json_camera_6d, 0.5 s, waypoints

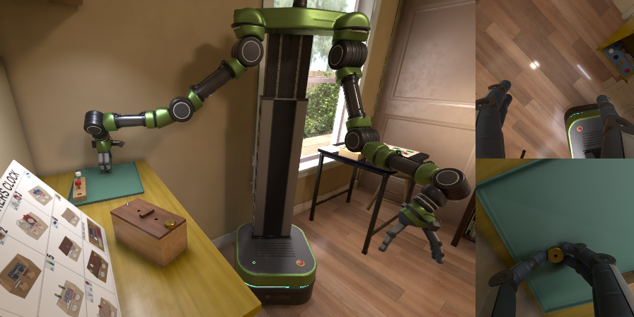R -601 45 1043, -3 94 33, 28 32 -91, 23, tips 0 -21 145, 12 18 147, -12 20 147. L 532 288 695, -8 99 12, -97 -11 21, 126, tips 0 75 145, 12 -74 147, -12 -74 147. Base. Camera 1258, 3 -94 -34
{"right": {"position": [-0.601, 0.045, 1.043], "rotation": [0.961, -0.065, 0.270, 0.276, 0.321, -0.906], "gripper": 0.023, "thumb": [0.000, -0.021, 0.145], "index": [0.012, 0.018, 0.147], "middle": [-0.012, 0.020, 0.147]}, "left": {"position": [0.532, 0.288, 0.695], "rotation": [-0.222, 0.100, -0.970, -0.971, -0.109, 0.211], "gripper": 0.126, "thumb": [0.000, 0.075, 0.145], "index": [0.012, -0.074, 0.147], "middle": [-0.012, -0.074, 0.147]}, "base": [0.000, 0.000, 0.000]}

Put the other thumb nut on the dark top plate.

{"right": {"position": [-0.601, 0.046, 1.043], "rotation": [0.961, -0.062, 0.270, 0.275, 0.317, -0.908], "gripper": 0.004, "thumb": [0.000, -0.013, 0.143], "index": [0.012, 0.011, 0.145], "middle": [-0.012, 0.013, 0.145]}, "left": {"position": [0.532, 0.288, 0.694], "rotation": [-0.221, 0.100, -0.970, -0.971, -0.110, 0.210], "gripper": 0.126, "thumb": [0.000, 0.075, 0.145], "index": [0.012, -0.074, 0.147], "middle": [-0.012, -0.074, 0.147]}, "base": [0.000, 0.000, 0.000]}
